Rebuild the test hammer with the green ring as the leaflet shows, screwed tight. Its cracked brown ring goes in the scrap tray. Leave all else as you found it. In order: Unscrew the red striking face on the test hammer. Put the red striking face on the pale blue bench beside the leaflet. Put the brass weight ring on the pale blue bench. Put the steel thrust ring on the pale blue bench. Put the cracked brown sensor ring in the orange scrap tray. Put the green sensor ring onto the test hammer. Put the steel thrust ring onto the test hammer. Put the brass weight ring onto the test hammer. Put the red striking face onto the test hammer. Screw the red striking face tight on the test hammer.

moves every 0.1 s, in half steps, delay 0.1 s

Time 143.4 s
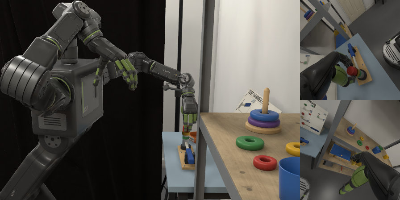C514 R475550501500600500597500477096t515488623i521606624m504606625r487607622l472604602e431536440 L543627627500600500490500600029t515476624i524432625m506433625r490460566l478461559e482562689

Lt500501500i500504500m500499500
Lt500495499i500501500m500503499
Lt501489498i499503499m500506498r500500498l501500498
Lt501490498r500500497
L498498501500514500500t501490498i499504499r500500497l501499497
L498500501502556499500m500505499r500500497
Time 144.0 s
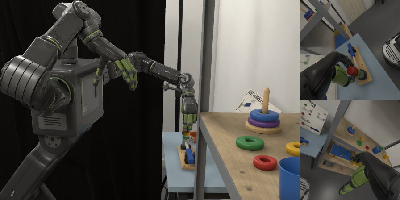C514 R475550501500600500597500477096t515488623i521606624m504606625r487607622l472604602e431536440 L543627627500600500492500600026t515474624i523433625m506433625r490460564l479461557e482562689

L498500501502592499500t500491498i500505499r500500497l500500498e572490450
L498500501501606502500i500506498m500506498r500500497l500500498
L498500501501608502500t500490497i499507498m500507497r500500497l500500498
L498500501501610502500t500489497r500499497l500499498
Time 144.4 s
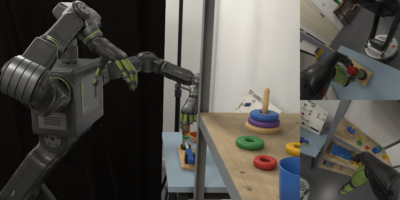C514 R475550500500600500597500477096t515488623i521606624m504606625r487607622l472604602e431536440 L543627627500600500556500583025t515473624i524433625m506433625r490460560l479460555e495560680

L497498502502610499500t500487497m500507498l500499498e561490429
L497498502502610499500i499507498r500499498l500499498
L498498501503608501500r500499498l500499498
L498500501501608502500
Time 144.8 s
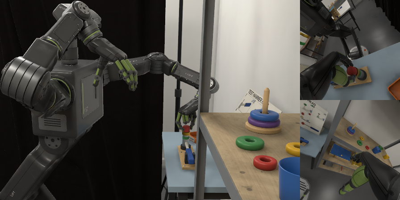C514 R475550500500600500597500477096t515488623i521606624m504606625r487607622l472604602e431536440 L543627627501600500599499514025t515474624i523433625m506434625r490459557l478459552e507559666

L499500503501608502500
L499500503502608499500r500498499
L499500503502608499500e502478492
L498500504500610500500
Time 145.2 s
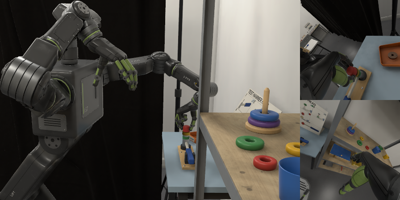C514 R474550500500600500597500477096t515488623i521606624m504606625r487607622l472604602e431536440 L543628627501600500577500437025t515474624i523434625m506434625r490458556l478458551e512557658

L499500503501608502500
L499502503503608501500
L499502503502610499500e475482535
L499500503500608500500
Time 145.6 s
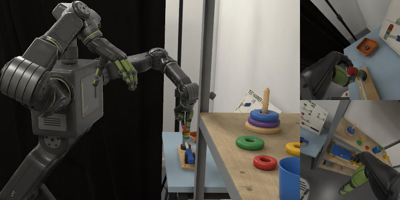C514 R474550500500600500597500477096t515488623i521606624m504606625r487607622l472604602e431536440 L543628627500600500504500400025t515474624i523434625m506434625r490457556l478458551e510553661

L499502503500606500500
L499502503500608500500
L498502501500608500500e429532581
L498502501500608500500
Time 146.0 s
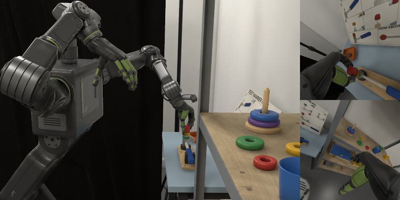C514 R474550500500600500597500477096t515488623i521606624m504606625r487607622l472604602e431536440 L543628627500600500430500429025t515474624i523434625m507434625r490457556l478458551e500552673

L499500503500608500500i500505499
L499500503500600500500
L498502501499594498500
L498502501500584500500
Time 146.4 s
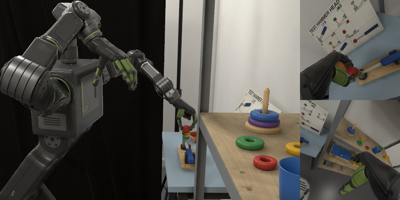C514 R474550501500600500597500477096t515488623i521606624m504606625r487607622l472604602e431536440 L543628627500600501400500500025t516474624i524433625m507434625r490457556l478458551e481559689

L498502501498576501500
L498502501498568501500
L501500502497546499500
L501500502497520499500
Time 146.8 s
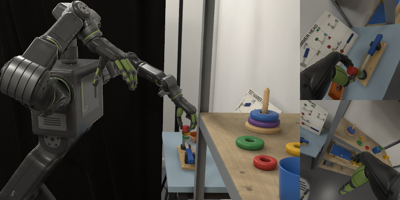C514 R474550501500600500597500477096t515488623i521606624m504606625r487607622l472604602e431536440 L543628627501600501415500552025t516474624i524433625m507434625r490457556l478458551e472563694

L498502501498504501500
hold
Lt499488497
L498500501498496501500t500495499i500502500m500503499
L500500500498494501500t500501500i500499500m500499500
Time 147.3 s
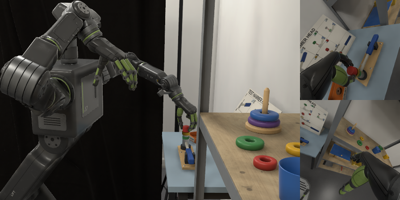C514 R474550500500600500597500477096t515488623i521606624m504606625r487607622l472604602e431536440 L543628627501600501418500557025t515474624i524433625m507434625r490457556l478458551e471563694

L501502502499492503500t500503500i500497500m500498500
L498500501501490502500t500504500i500496500m500496500
L498500501500472500500t500509500i500490500m500490500r500501502l500501501
Re500500500 L500498500500446500500t500507500i500493500r500502506l501502505e511506495
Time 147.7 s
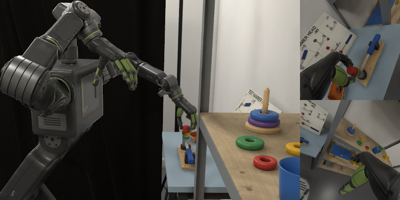C514 R474550501500600500597500477096t515488623i521606624m504606625r487607622l472604602e431536440 L543628627500600501415500552031t515477624i524430625m507431625r490457556l478458551e471563694

L499496498500428500500m500495500r500501505l500501504
L499498498499418498500r500501503l501502504
L502496499499410498500r500502504l501502503
L502496499500402500500l501501503
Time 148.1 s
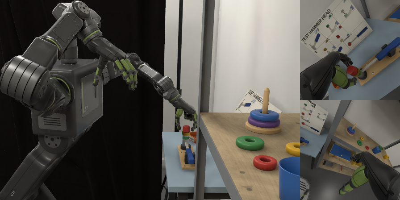C514 R474550501500600500597500477096t515488623i521606624m504606625r487607622l472604602e431536440 L543628627500600500400500505045t515483624i524423625m507423625r490459561l478460555e477564692

L501498497500396500500e594486436
L499498498500392500500r500500502l500500501
L500496500500392500500l500500501
L499498498501392502500r500499501e572496424
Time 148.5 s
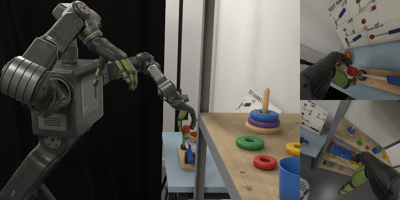C514 R475550500500600500597500477096t515488623i521606624m504606625r487607622l472604602e431536440 L543628627501600499425500434046t515484624i524423625m507423625r490461565l479461558e495561680

L497500499502392503500e561476426
L497498499501392502500e549458429
L497494499500390500500e535460441
L497494499498390501500e526474452
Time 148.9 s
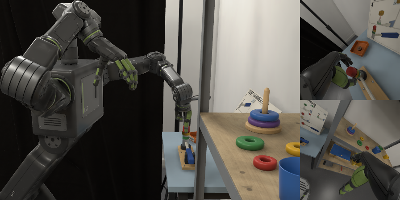C514 R475550500500600500597500477096t515488623i521606624m504606625r487607622l472604602e431536440 L543629627501600500496500400046t515484624i524423625m507423625r491460566l479461559e508557664

L498496501498392501500
L500494500500392500500e511508483
L498498501498392501500
L498498501497392499500
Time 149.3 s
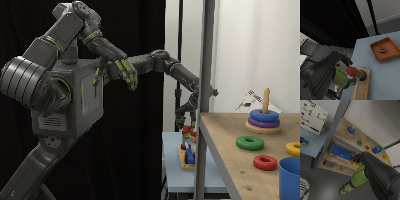C514 R475550500500600500597500477096t515488623i521606624m504606625r487607622l472604602e431536440 L543628627500600501572500430046t515484624i524423625m507423625r491460566l479461559e512555657

L498498501499392498500
L498496501500394500500e480506532
L497498502500394500500
L498498501499392498500
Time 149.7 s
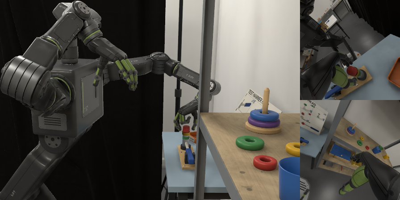C514 R475550500500600500597500477096t515488623i521606624m504606625r487607622l472604602e431536440 L543628627500600501600500505046t515484624i524423625m507423625r491460566l479461559e510558662

L498498501499392498500
L497498502499392498500
L498498501499394498500
L497498499499394498500
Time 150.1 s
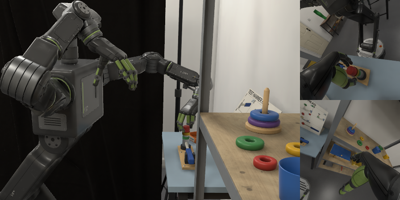C514 R475550501500600500597500477096t515488623i521606624m504606625r487607622l472604602e431536440 L543628627500600501564499577046t515484624i524423625m507423625r491460566l479461559e499560676

L497498499498392497500
L496496498498418497500
L496496498498460497500
hold
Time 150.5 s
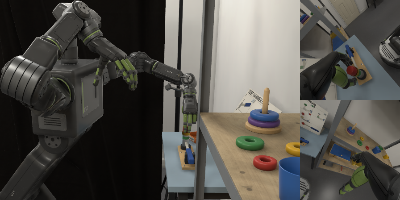C514 R474550501500600500597500477096t515488623i521606624m504606625r487607622l472604602e431536440 L543628627500600500495500600046t515484624i524423625m507423625r491460566l479461559e484561688

hold
hold
hold
L497498499500500500500
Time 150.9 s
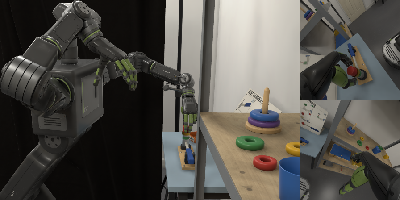C514 R475550501500600500597500477096t515488623i521606624m504606625r487607622l472604602e431536440 L543628627500600500490500600046t515484624i524423625m507423625r491460566l479461559e482562689

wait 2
Lt500495500i500505500m500505500
hold
Lt500495500i500505500m500505500
Lt500496500i500505500m500505500
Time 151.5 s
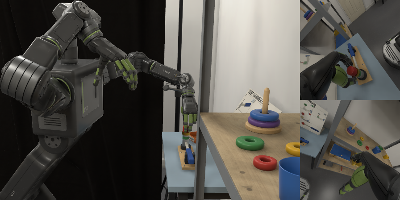C514 R475550501500600500597500477096t515488623i521606624m504606625r487607622l472604602e431536440 L543628627500600500490500600037t515480624i524427625m507427625r491460566l479461559e482562689

Lt500496500i500505500m500505500
Lt500496500i500505500m500506500
Lt500496500i500505500m500506500
Lt500499500i499500500m500501500
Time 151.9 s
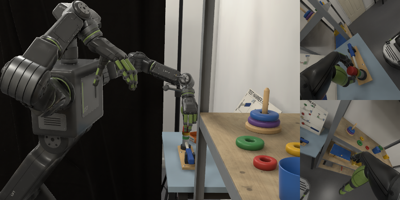C514 R475550501500600500597500477096t515488623i521606624m504606625r487607622l472604602e431536440 L543628627500600500490500600028t515475624i524433625m507433626r491460566l479461559e482562689

Lt500495499i499502499m499503498
Lt500489497i499504498m499505497r499500497l500499498
L498498501500508500500t501486496i499507498m500507497l501500497
L498498501501546502500r500500497l501500497
L497498499503586501500i499508499m500508498r500500497l501499498
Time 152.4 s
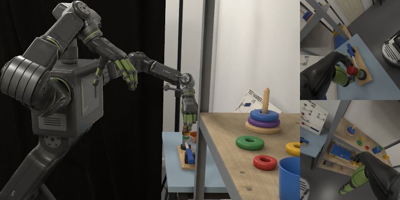C514 R474550501500600500597500477096t515488623i521606624m504606625r487607622l472604602e431536440 L543628627500600500498500600025t516473624i524433625m506433625r490460563l479461557e483562688

L499498498500606500500l501500498
L499498498500610500500t500488497r500500497l500500498e579494431
L498498501500608500500
L498498501502610499500r500499497l500500498
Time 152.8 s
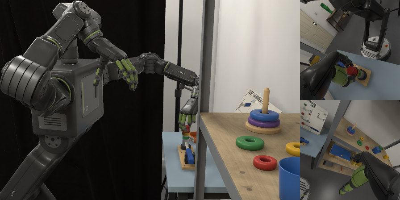C514 R475550500500600500597500477096t515488623i521606624m504606625r487607622l472604602e431536440 L543628627500600500569500572025t516474624i524434626m506434626r490460560l479461554e498561677

L498498501503610501500e550492434
L498498501503608501500
L498498501502608499500r500499498l500499499
L498498501502608499500e522484461
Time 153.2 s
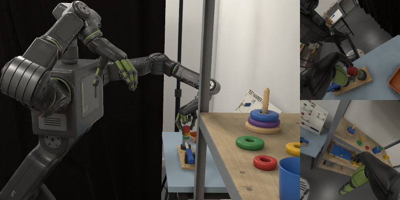C514 R475550500500600500597500477096t515488623i521606624m504606625r487607622l472604602e431536440 L543628627500600500600500497025t516474624i524434626m506434626r490459558l479461553e509560663

L498500501503610501500
L498500501501608502500t500487497r499498499l500499499
L498500501500608500500
L499500503500608500500e492480510
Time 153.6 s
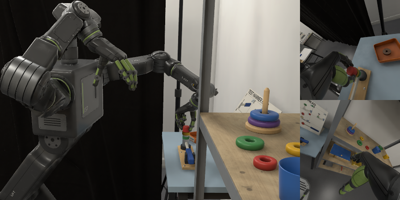C514 R474550500500600500597500477096t515488623i521606624m504606625r487607622l472604602e431536440 L543628627500600500565500424025t515474624i523434626m506434625r490457556l478459551e512556658

L499500503500608500500
L498502501500608500500
L498502501500608500500
L499502503500608500500e459490554
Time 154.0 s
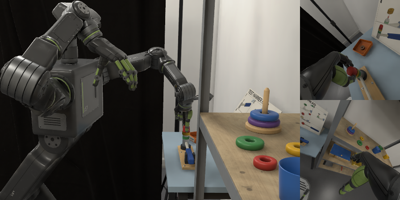C514 R474550500500600500597500477096t515488623i521606624m504606625r487607622l472604602e431536440 L543628627500600500488500401025t515474624i523434626m506434625r490457556l478459551e509553663

L498502501500608500500e448504563
L498502501500608500500e432528578
L498502501500608500500e414542588
L498502501500606500500
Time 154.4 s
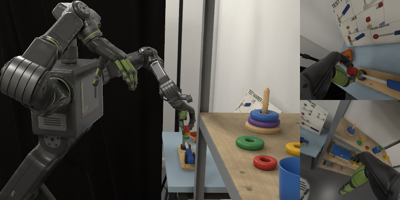C514 R474550500500600500597500477096t515488623i521606624m504606625r487607622l472604602e431536440 L543628627500600500419500442025t515474624i523435625m506434625r490457556l478459551e497554677

L498500501500602500500
L498502501500598500500
L497502502498588501500
L497502502498576501500
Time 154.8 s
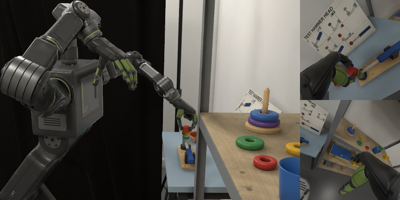C514 R474550501500600500597500477096t515488623i521606624m504606625r487607622l472604602e431536440 L543628627500600502401500514025t515474624i523434626m506434625r490457556l478459551e478561691

L499502503498572501500
L499502503498552501500
hold
hold
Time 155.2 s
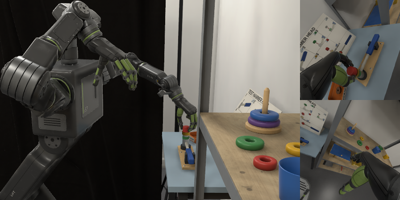C514 R474550500500600500597500477096t515488623i521606624m504606625r487607622l472604602e431536440 L543628627501600501417500556025t515474624i524434626m506434625r490457556l478459551e472564694

L499502503498498501500t499487497m500506498l500499500
hold
Li499506498
Lt500494499i500503499m500503499
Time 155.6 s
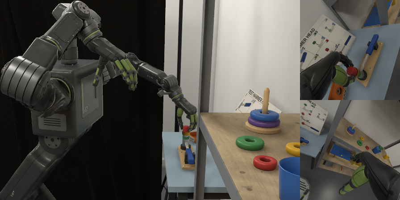C514 R474550500500600500597500477096t515488623i521606624m504606625r487607622l472604602e431536440 L543628627501600501417500557025t515474624i524434626m506434625r490457556l478458551e471564694

L499500503499494503500t501500500i500499500m500501500l500501500
L499500503498492501500t500503500i500498500m500498500
L498502501498492501500t500505500i500496500m500496500
L498502501499474503500t500510500i500489500m500489500r500502502l501501502
